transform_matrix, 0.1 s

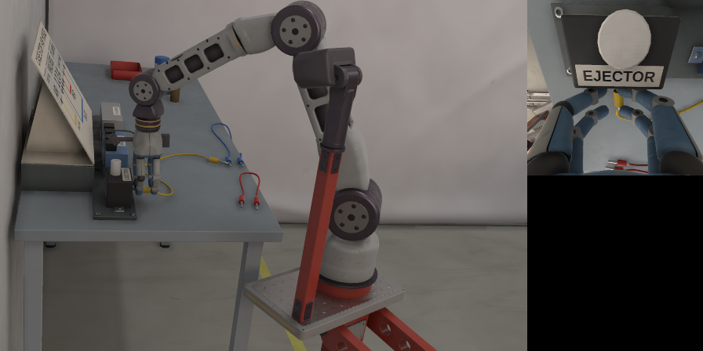R 717 308 902, -2 -3 -100, 92 -40 0, 14, tips 18 -18 147, 18 11 143, -18 14 145, -18 -18 147. Base. Camera -599 1149 1596, 68 -63 -38, -64 -76 13
matrix: 0.398 0.917 -0.018 0.717 0.917 -0.399 -0.032 0.308 -0.037 -0.004 -0.999 0.902; gripper: 0.014; thumb: 0.018 -0.018 0.147; index: 0.018 0.011 0.143; middle: -0.018 0.014 0.145; ring: -0.018 -0.018 0.147
base: 0.000 0.000 0.000

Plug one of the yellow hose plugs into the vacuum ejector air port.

matrix: 0.396 0.918 -0.015 0.717 0.918 -0.396 -0.034 0.302 -0.037 -0.001 -0.999 0.901; gripper: 0.028; thumb: 0.019 -0.018 0.147; index: 0.018 0.027 0.149; middle: -0.018 0.025 0.148; ring: -0.018 -0.018 0.146
